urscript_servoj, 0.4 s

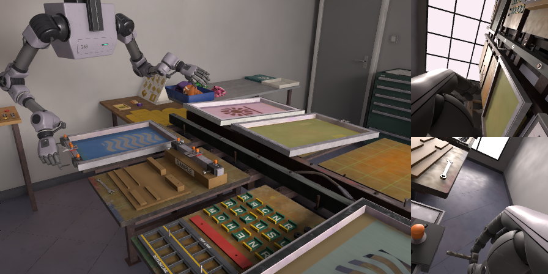R joints -47 16 111 -17 -35 66, 207 -362 20, 7 18 -98, 80 -59 -5, 5, tips 14 32 124, 21 58 125, 5 45 62, -12 43 56, -28 40 51. L joints -24 35 132 -11 -51 4, 427 413 282, 42 53 -74, -90 36 -26, 96, tips 15 12 123, 26 -105 124, 5 -106 125, -16 -106 122, -40 -102 103. Torso joints 707. Base. Camera 1501 -1033 668, -54 76 -36, 81 58 0
servoj([-0.8185, 0.2718, 1.9404, -0.2924, -0.6084, 1.1470]) # right
rq_move(243) # right
set_thumb([0.014, 0.032, 0.124]) # right
set_index([0.021, 0.058, 0.125]) # right
set_middle([0.005, 0.045, 0.062]) # right
set_ring([-0.012, 0.043, 0.056]) # right
set_little([-0.028, 0.040, 0.051]) # right
servoj([-0.4166, 0.6102, 2.3064, -0.1844, -0.8977, 0.0653]) # left
rq_move(0) # left
set_thumb([0.015, 0.012, 0.123]) # left
set_index([0.026, -0.105, 0.124]) # left
set_middle([0.005, -0.106, 0.125]) # left
set_ring([-0.016, -0.106, 0.122]) # left
set_little([-0.040, -0.102, 0.103]) # left
set_torso([0.707])
set_base([0.000, 0.000, 0.0000])

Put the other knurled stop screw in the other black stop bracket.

servoj([-0.8101, 0.2560, 1.9470, -0.2897, -0.6204, 1.1270]) # right
rq_move(255) # right
set_thumb([0.016, 0.040, 0.122]) # right
set_index([0.020, 0.051, 0.123]) # right
set_little([-0.027, 0.040, 0.051]) # right
servoj([-0.4172, 0.6137, 2.3062, -0.1844, -0.8975, 0.0684]) # left
